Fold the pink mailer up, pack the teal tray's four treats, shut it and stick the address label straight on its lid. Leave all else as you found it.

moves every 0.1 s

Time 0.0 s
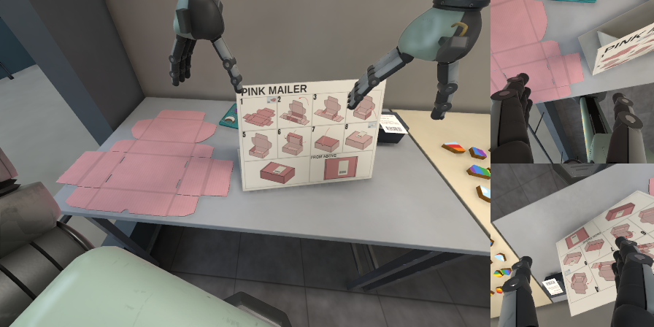C547 R570549330501600499407501537126t500425645i523574647m500574647r477574647e575482252 L476547353501600500593500462126t500576645i523426647m500426647r477426647e426480295 E522547

R500499498 L500499499
R500498498 L500498498
R500495499e499497502 L500495498e502496501
R500490499e500491502 L501490498e502491502
R500486499e500486502 L501485499e502486502
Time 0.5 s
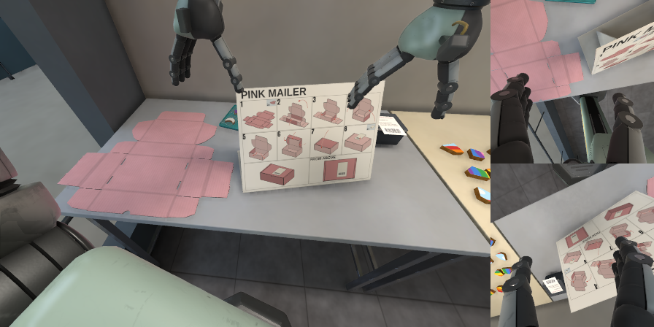C547 R570549330501600499407501537126t500425645i523574647m500574647r477574647e574482252 L476547352501600500593500462126t500576645i523426647m500426647r477426647e426481295 E522547

R501482498e500483502 L500481499e502482502
R501478498e499481503 L500477498e503479501
R500474499e496479503 L500474498e505478500
R500473499e494479502 L500473499e505477500
R500475498e496479502 L500475499e504478500
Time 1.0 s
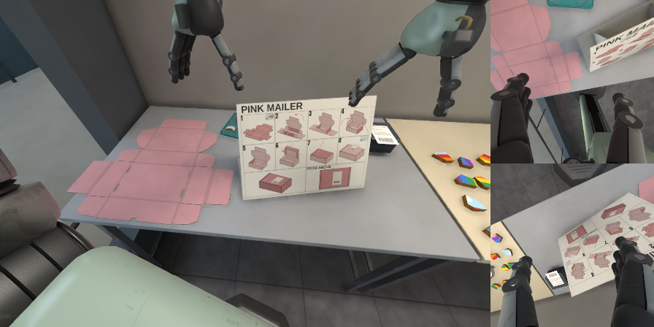C547 R570548330501600499407501537126t500425645i523574647m500574647r477574647e573482252 L476545352501600500592499462126t500576645i523426647m500426647r477426647e427481294 E522547

R500478498e498480502 L500477499e503479501
R500480499e500481502 L500480499e502481502
R500480499e500481502 L501480499e502481502
R500479499e499481502 L501478498e502480502
R501479498e500481502 L500479498e502480502
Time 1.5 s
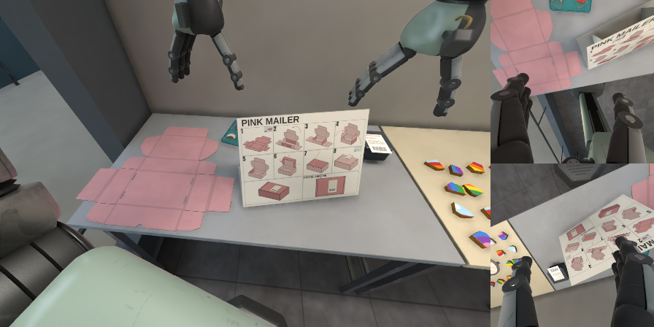C547 R570548330501600499407501537126t500425645i523574647m500574647r477574647e573481252 L476545352501600500593499462126t500576645i523426647m500426647r477426647e427480294 E522547

R501478498e499481502 L500479498e502480501
R500479498e500481502 L500479499e502480502
R500481498e501481503 L500480499e502481502
R500480499e499481503 L500479499e502480502
R500477499e498480502 L501477498e503479501
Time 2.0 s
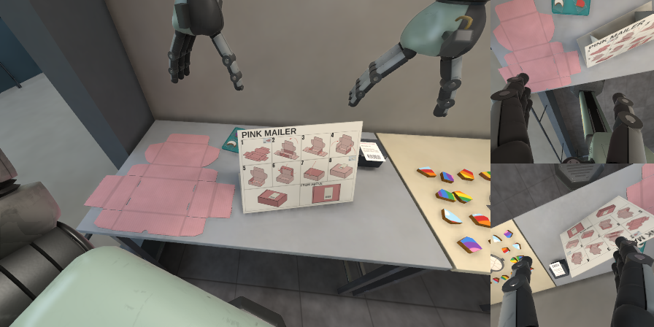C547 R570548330501600499407501537126t500425645i523574647m500574647r477574647e573482252 L476545353501600500593499462126t500576645i523426647m500426647r477426647e427481294 E522547

R500479498e500480502 L500479498e502480502
R500479498e500480502 L500479498e502480502
R500479498e499481503 L500479498e502480502
R500478499e498480503 L501477499e503479501
R501478499e499480502 L500477499e503479501
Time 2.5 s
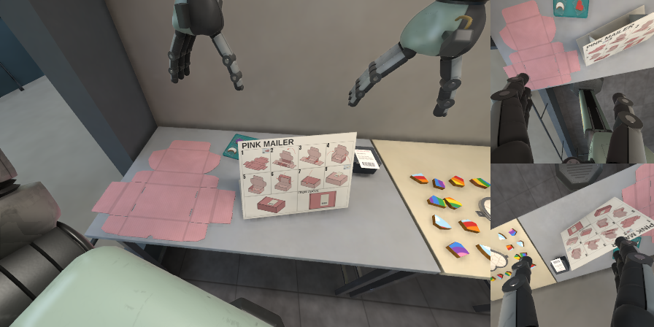C547 R570548330501600499407501537126t500425645i523574647m500574647r477574647e573482252 L476545352501600500593499462126t500576645i523426647m500426647r477426647e427481294 E522547

R501479498e500480502 L500479498e502480502
R500479498e500481502 L500480498e502481502
R500479498e499481503 L501478498e503480502
R500479498e499481503 L501478498e503480502
R500481498e501481502 L500481499e501481503
